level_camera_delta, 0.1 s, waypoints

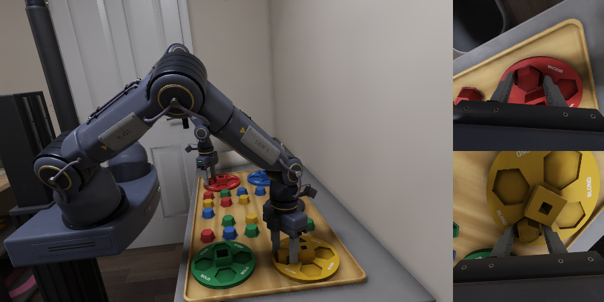R 101 456 573, -4 100 -6, 55 -2 -84, 51. L -122 457 1100, 0 100 -1, 45 1 89, 51. Base. Camera 1289, -3 29 96, 99 10 0

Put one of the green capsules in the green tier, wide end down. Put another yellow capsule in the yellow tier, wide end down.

R496467510500501500500 L504471494501501501500 B500500500
